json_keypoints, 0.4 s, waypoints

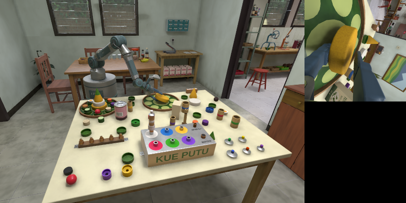R 272 664 88, -25 82 -51, -15 48 86, 59. Base. Camera 1634 629 694, -89 -3 -45, -4 100 1
{"arm": {"points": [302.6, 564.7, 148.8, 277.9, 644.4, 54.0, 266.3, 682.8, 122.2]}, "base": [0.0, 0.0, 0.000]}

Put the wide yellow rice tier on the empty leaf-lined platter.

{"arm": {"points": [303.2, 570.4, 155.9, 281.3, 638.5, 49.3, 265.3, 688.7, 123.6]}}
